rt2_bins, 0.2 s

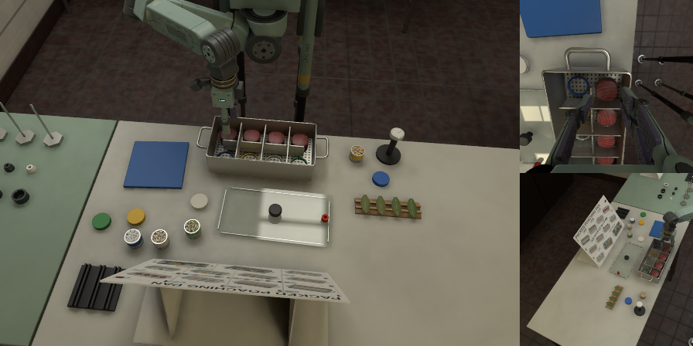R 530 -70 101, 0 0 -100, -100 -1 0, 47. Base. Camera 1271 95 933, -57 -6 -82, -10 99 0

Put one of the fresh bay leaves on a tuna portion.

0 135 148 136 128 128 146 155 128 128 128
